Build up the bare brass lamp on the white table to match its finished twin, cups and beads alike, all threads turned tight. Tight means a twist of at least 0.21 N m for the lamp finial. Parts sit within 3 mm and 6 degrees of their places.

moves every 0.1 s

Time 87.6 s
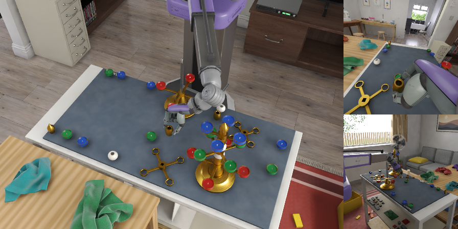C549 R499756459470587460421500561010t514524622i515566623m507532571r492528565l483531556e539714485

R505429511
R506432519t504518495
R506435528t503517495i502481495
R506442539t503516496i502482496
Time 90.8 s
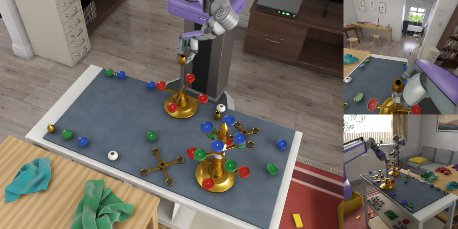C549 R512717512470586460421501561010t516524622i515566623m507532570r492529564l483531556e549680538

R500536499
R500545499t501518495i503482496
R501553499t502517495i503483496
R500557499501500500500t502516496i502485497
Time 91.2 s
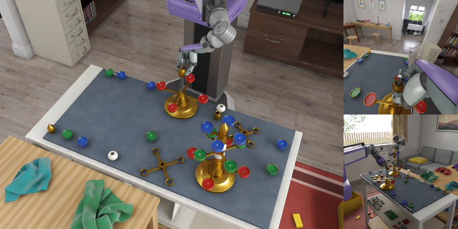C549 R512731512470586459421501561011t515523622i516565623m507532570r492529564l483531556e548692539

R501557499t502515496i501487497
R501549499t502514497i501489498
R501540499t502513497i502490498
R500529499i501490498
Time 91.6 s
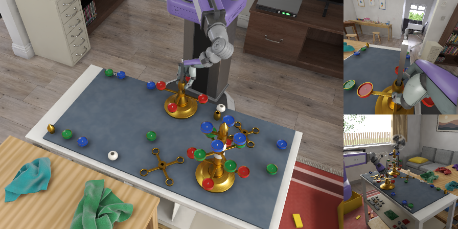C549 R512752512469586460421500561011t515522622i516565623m507532570r492529564l483531556e548707538

R500520499
R500511499
Rt502515496i502488498
hold
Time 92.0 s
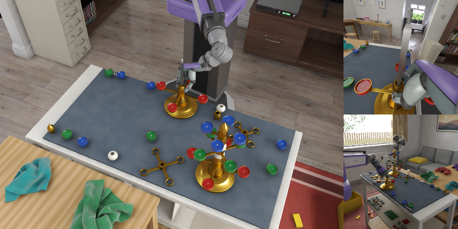C549 R512755512470586460421501561011t516523622i515565623m507532570r492529564l483531556e548711538

Rt501516495i502487497
Rt501515496
R500502499t501508498i501493499
R500502499500499500500t500501500i500499500r500500499
Rt500499500i500499500r500500501
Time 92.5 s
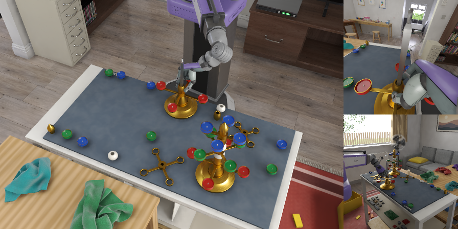C549 R512755512470587460421501561011t516523622i516566623m507532570r492529564l483531556e548711539

R500502499500499500500t500499500i500501500r499500500
R501497499t500499500r500500499
R502486500500501499500t500499500i500501500r500500499
R510476502502504496500t500496500i500504500
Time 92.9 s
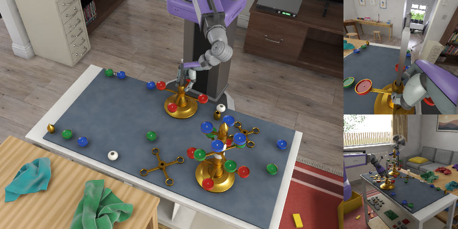C549 R512753513471587459420501560014t516521622i516567623m507532570r492529565l483531556e548710539

R525473506505510493500t500493500i500510500m500502505r500501506l500500506
R542484505508508494500t499491500i499513500m500501507r499501507l500500505
R556505499509495500500t499490500i499513500m499502512r499500504l500501509
R562525492507483504500i500509500m499502507r499501503l500501504
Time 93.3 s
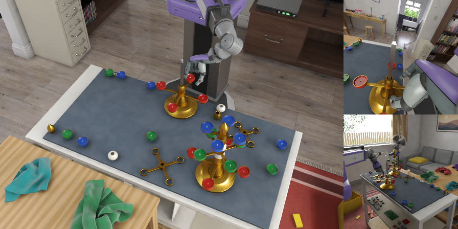C549 R525747515473591468424501565030t515511622i515580623m507533578r492530571l483531562e557703536

R561538488502478505500m499502505r500501503l500500505
R556542487498480503500t500500499m500501503r500501503l500500505
R551545486495482501500t500502500i500501500m500501505r500501503
R543542487494484499500m500501503r500501503
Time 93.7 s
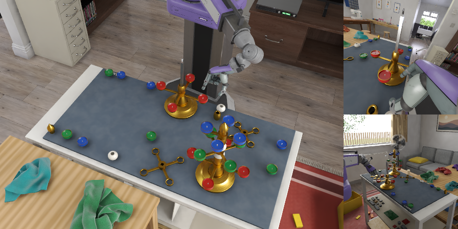C549 R546761511477589461410496543036t515509622i515585623m506535584r492531575l482531568e576716540

R532536489494487498500m500501502l500501502
R521526492495490498500
R512517495r500500501l500501502
R506509497499497499500
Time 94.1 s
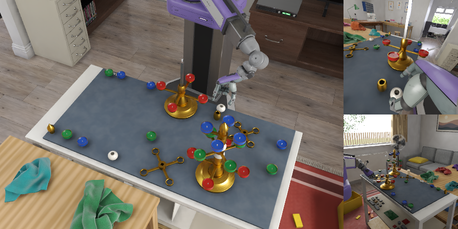C549 R556771508484587453405499531036t515510622i515585623m506536586r492532578l482531569e582725543

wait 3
R500502499
hold
hold
R500511499t500502500i500497500
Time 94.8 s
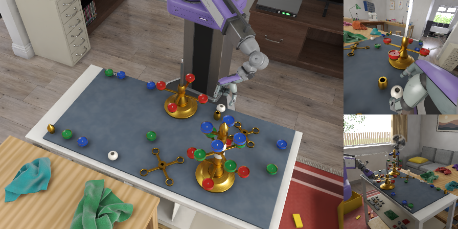C549 R557772508485587452405500530036t515510622i515585623m506536586r492531578l482532570e582725544

R500521499t500506500i500493500
R500527499t500509500i500490500
R500526499t500509500i500490500
R500517499t500507500i500495500
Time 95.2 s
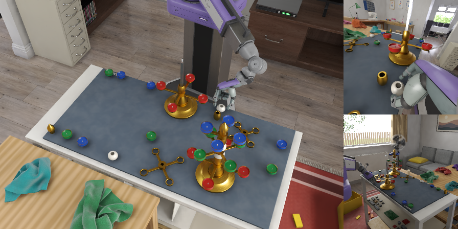C549 R556779508485587452405500530023t515518622i516575623m506536586r492531578l482532570e582732543

Rt500505500i500496500
Rt500505500i499496500
Rt500496499i500498500r500500499
Rt501502498i501492499m500499497r500499497l501500498
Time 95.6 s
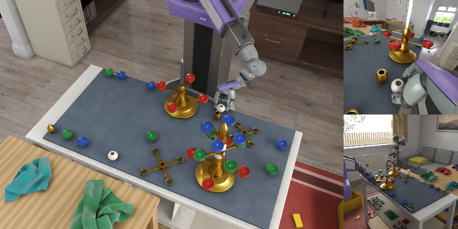C549 R556781508485587452405500530019t515521622i515573623m506536586r492531578l482532570e582733543

Rt501508497i502487498m500498496r500499496l502499496
Rt501511498i501488498m500498496r500499496
Rt501515497i501486497m500498496r500499496l502499496
Rm500498496r500499496l501499496
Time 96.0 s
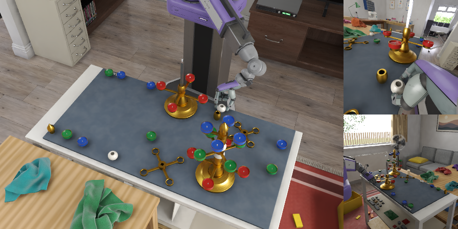C549 R556781508485587452405500530016t515520622i515569623m506534582r492530574l483531566e582733543

Ri502486498m500499496r500499496l501499496
Rm500499496r500499496l501500496
R499496499m500499496r500499496
R497485498i502485497m500499496r500499496l501500498
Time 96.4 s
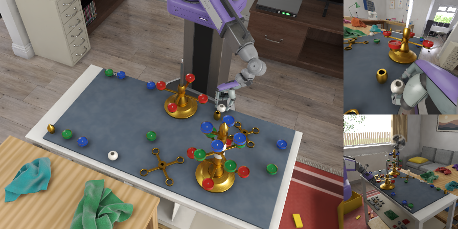C549 R556781508485587453405500530015t515520622i516569623m507533577r492529570l484530561e582733543

R494469498500501500500m500499496r500499496l500500498
R490454497t500513497i501487497m500499496r500499496
R487441497500502500500t501515496i501487497m500500497r500500496l500501499
R484434497500502500500
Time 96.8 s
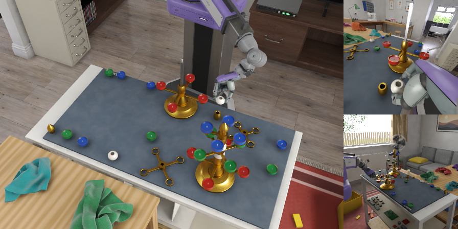C549 R553765507485587453405500531015t515520622i515569623m507532572r492528566l483530558e579719543

R480431498500503501500i502486498m500501498l500501499
R477431498500503501500
R474432499500504501500t501513497i502484497r499500497
R471433500500504501500t501512497i502486497l501500500
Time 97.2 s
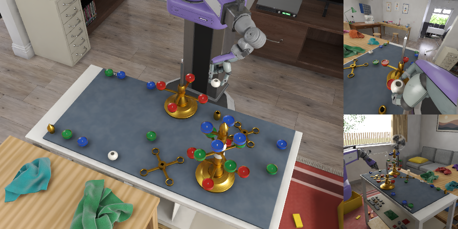C549 R545738507483587454406500535015t515520621i515569623m507533570r492528564l483531557e572698542

R467436501499504501500t501511498i502488498
R464437502499505501500
R459442504500506501500t501514497i501487497
R454448506500508501500t501515497i501486497
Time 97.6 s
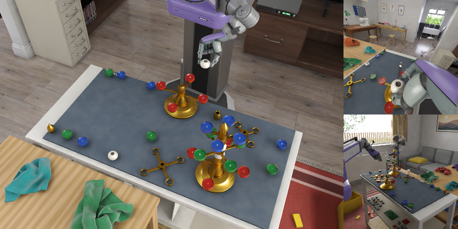C549 R532714508480587455409501541016t515520622i516568623m507533570r492528564l483531556e563678542

R453465508500511501500t501517496i501484497
R457489508500516501500
R467506506500517501500
R479511502500513501500t501515497
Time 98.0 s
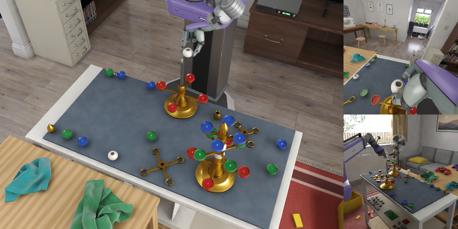C549 R515707511473587459417500556015t515520622i515568623m507533570r492528564l483531556e551672539

R490508500500507501500t501513498i502486498
Rt501512498i502488498
R499503499t501511498i502491499
Rt501510498i501494499r500501499
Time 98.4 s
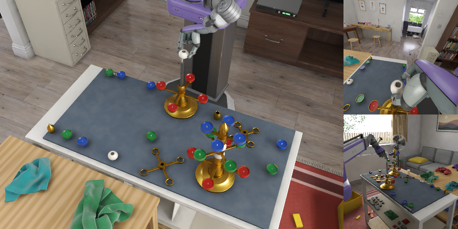C549 R512708512470587460421500561016t515519622i516567623m507533570r492528564l483531556e549674537

Rt501509498i500495499m500500501r500501500l501500502
Rt501508499i500496500m500500503r500501501l501500504
Rt501507499m500500504r500501502l501500504
Rt501508499i501495499l501500504
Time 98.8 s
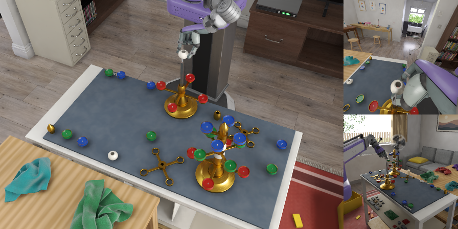C549 R512708512470587460421500561017t515519622i515568623m507533573r492529566l483531558e549674537

Rt501510498i501494499
Rt501511498i501492499r499500498l501500501
R499504499501500500500t501514497i501487498m500500498r499500497l500500499
R498507500502500500500t501516496i502484497m500500497r500500496
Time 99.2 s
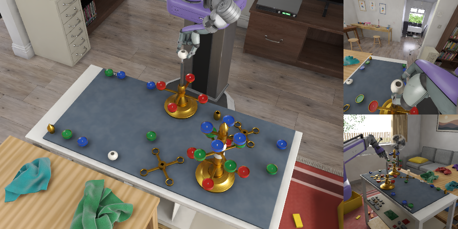C549 R512709512470587461421500561015t515520622i515569623m507533573r492530566l483531559e549674537

R498511500t501514497i502485497m500500497l500500499
R499513499502500500500t500512498i501488498m500500498l501500499
R500516498t500511498i501489498r500499498
R501518498m500500499
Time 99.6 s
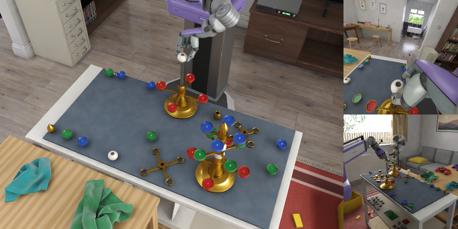C549 R512713512470588463420498561016t515520622i515568623m507533571r492529564l483530557e549677537

R501519498
R501520499t501512497
R500528499t501514497i502488498
R500537499
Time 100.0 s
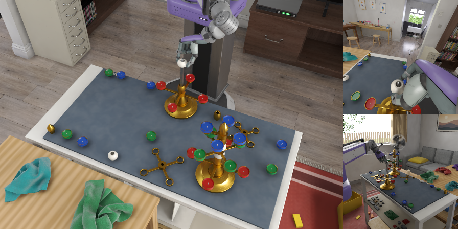C549 R512722512469588462421498561016t515520622i515568623m507533571r492529564l483530557e549683537

R500547499t501515497i502487498
R500552499
R500549499500500500500t500514497
R500541499t500511497i501490498m500500499
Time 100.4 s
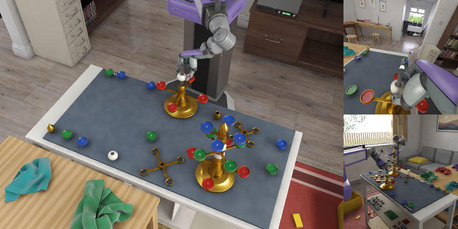C549 R511740512469587462421498561016t515519622i516568623m507533570r492529564l483530557e549698537

R501530499t500509498i500493499
R501521499t500507498i500495499m500500502r499501500l501501502
R501511499t501511498i501492499
R500505499t500511498i501491499m500500501
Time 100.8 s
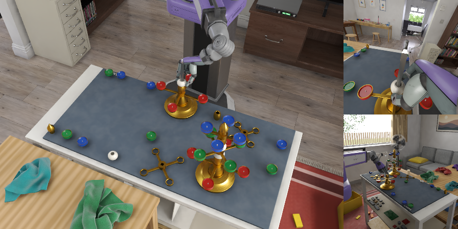C549 R512746512469587462421498561016t515519622i515568623m507533572r492530565l483531558e549704538

Rr500500498l501500500
Rt500510498m500500499
Ri501493499
Rt500505499i500496499r500500499l500500501
R500502499500499500500t500501500i500501500m500500501r500500501l500500501
Rt500499500
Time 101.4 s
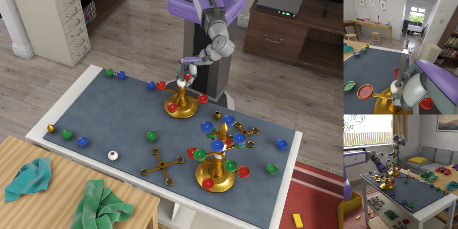C549 R512747512469587462420498560017t515518622i515568623m507533571r492529565l482531558e549704538

Ri500501500
R502496499t500499500i500501500
R505485501501501500500t500499500i500501500
R510469504501502500500t500496500i500505500
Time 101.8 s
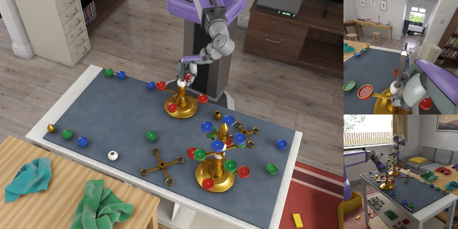C549 R512744513470587462420498560019t515517622i515570623m507533572r492529565l482531558e549703538

R514454507501503499500t500493500i500511500m500501507r499501504l500500506
R519442507i500511500m500502507r499501506l500500505
R522435505500500500500t500498500m500502507r499501506l500501509
R521436494499493501500t500501500i500502500m499503505r499501504
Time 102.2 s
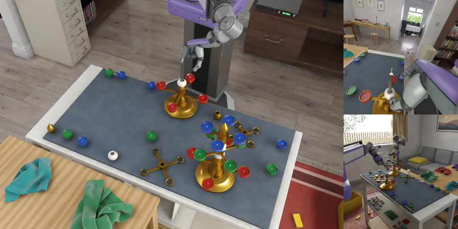C549 R518724516470588464422499562032t515511622i515581623m507534579r492530571l482531564e554686540

R517442478497482501500t500503500m499501503r500501503l500502504
R505461459496473501500m500501503r500501503l500501502
R492487443495466500500t500502500l500501502
R484510432497465501500m500501502r500500502l501501503
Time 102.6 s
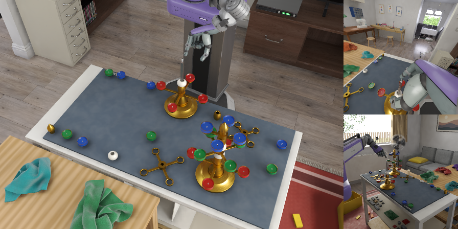C549 R522708507479587455410500543030t515513622i515581623m506536582r491532575l482532568e554673539

R484527429499467501500m500501502
R484535434502471502500r500500501
R478541440503472501500m500500502
R472541451502474501500m500500503l500500501
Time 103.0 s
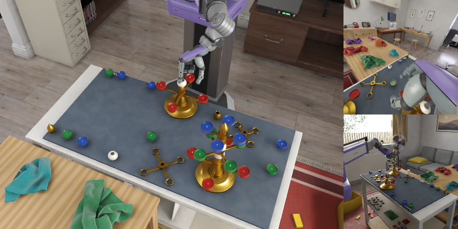C549 R516719480500587451400499499030t515514622i515581623m507537585r492532578l482532570e543682528

R471537465500477500500
R476528479499483500500
R485518489498490500500
R493511495499495500500
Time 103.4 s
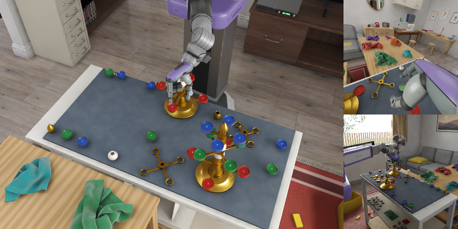C549 R508729470511587453403499476030t515514622i515581623m507537587r491532578l482532570e531690524

R498506497499498500500
hold
hold
hold
hold
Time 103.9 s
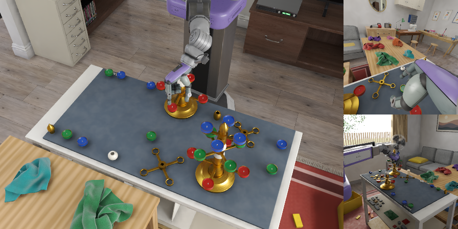C549 R507730470512587452403499474030t515514622i515581623m507537587r491532578l482532570e530691525

B500496500
B501484500
B502471500
B503466500
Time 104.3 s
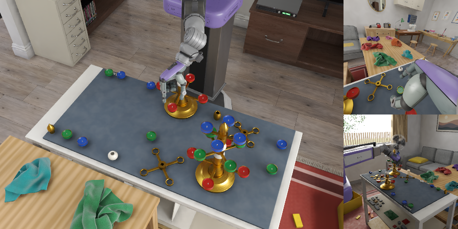C549 R502730472512587452403499474030t515514622i515581623m507537587r491532578l482532570e524691528

B502473500
hold
hold
hold
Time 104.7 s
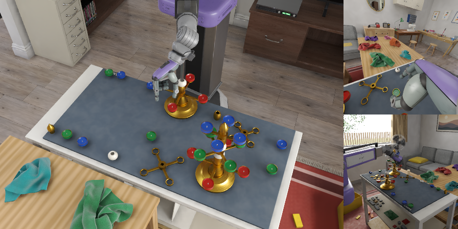C549 R496731475512587452403499475030t515514622i515581623m507537587r491532578l482532570e517691532

hold
hold
hold
hold
